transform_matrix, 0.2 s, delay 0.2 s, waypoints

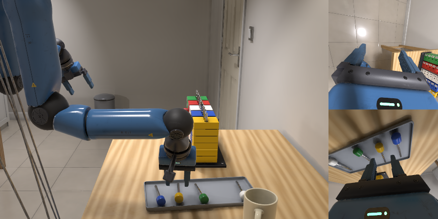R 396 -356 71, 26 35 -90, -80 60 1, 41. L 404 432 183, 47 6 -88, 71 -63 33, 94. Base. Camera -95 -1046 529, 52 80 -28, 84 -54 0
right matrix: -0.548 -0.797 0.256 0.396 -0.715 0.604 0.351 -0.356 -0.434 0.009 -0.901 0.071; gripper: 0.041
left matrix: 0.531 0.706 0.470 0.404 0.777 -0.626 0.063 0.432 0.338 0.332 -0.881 0.183; gripper: 0.094
base: 0.000 0.000 0.000

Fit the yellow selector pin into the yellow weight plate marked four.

right matrix: -0.513 -0.824 0.239 0.389 -0.746 0.566 0.352 -0.369 -0.426 0.002 -0.905 0.068
left matrix: 0.530 0.706 0.469 0.404 0.777 -0.626 0.063 0.432 0.338 0.331 -0.881 0.184
